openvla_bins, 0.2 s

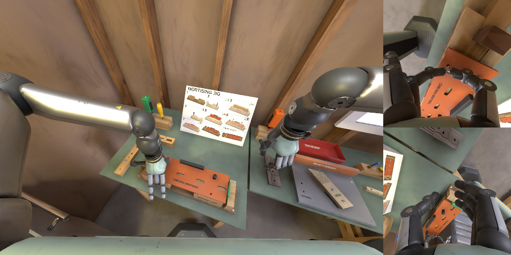R 290 117 486, 1 68 74, 28 70 -65, 30, tips 0 -25 145, 23 23 146, 0 23 146, -23 23 146. L -136 217 574, 1 74 68, -3 -67 74, 7, tips 0 15 129, 23 -96 135, 0 -10 131, -23 -92 138. Base. Camera 1523, 0 -68 -74

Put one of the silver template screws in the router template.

128 128 128 128 128 128 60 128 128 128 128 128 128 128 128 128 128 128 128 128 129 129 128 128 128 0 128 128 128 128 128 128 128 128 128 128 128 128 128 128 128
